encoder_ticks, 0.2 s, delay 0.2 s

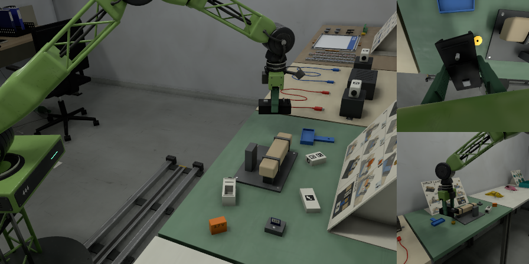R joints -14 48 74 0 58 18, 988 238 118, 0 0 -100, -6 -100 0, 56. Torso joints 556. Base. Camera 843 -870 648, -10 87 -49, 99 8 -6
1884,2592,2893,2049,2704,2253,56,556,0,0,2048

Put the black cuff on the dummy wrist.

1930,2574,2931,2045,2688,2623,47,556,0,0,2048
